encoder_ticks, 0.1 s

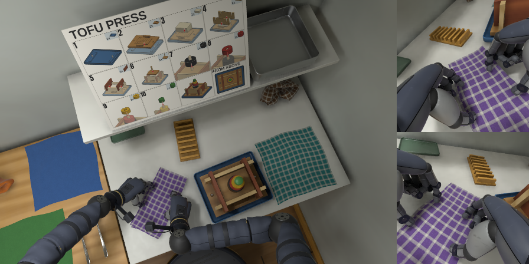R joints 32 20 -81 100 -6 -86 123, 458 -16 18, 21 29 -93, 80 -60 0, 36, tips 15 12 124, 15 82 125, 6 44 74, -10 40 66, -21 39 60. L joints 81 20 -138 72 7 16 106, 520 48 19, -28 -22 -93, -63 78 0, 36, tips 15 -12 125, 15 -82 126, 6 -44 74, -10 -41 65, -21 -39 59. Torso joints 795. Base. Camera 350 -80 1180, 27 -12 -96, -38 -92 1
2418,2273,1131,3182,1975,1065,3452,36,15,12,124,15,82,125,6,44,74,-10,40,66,-21,39,60,2973,2274,481,2866,2127,2234,3251,36,15,-12,125,15,-82,126,6,-44,74,-10,-41,65,-21,-39,59,795,0,0,2048

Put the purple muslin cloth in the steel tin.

2413,2271,1130,3172,1970,1075,3456,37,15,11,124,15,82,125,6,44,75,-10,40,65,-21,39,59,2963,2270,485,2852,2127,2237,3248,36,15,-12,124,16,-82,126,6,-44,74,-10,-41,65,-21,-40,58,795,0,0,2048
